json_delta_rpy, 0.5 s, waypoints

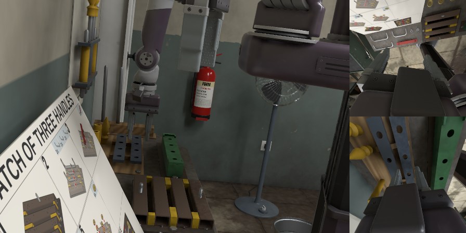R 418 -65 57, 0 1 -100, -93 -38 -1, 38. L 165 409 336, 1 0 -100, 0 -100 0, 94. Camera 33 987 386, 25 -94 -23, -95 -29 13

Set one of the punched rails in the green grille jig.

{"right": {"position": {"x": 2.2, "y": -4.5, "z": -29.5}}, "left": {"position": {"x": 0.2, "y": -0.1, "z": 0.0}}}
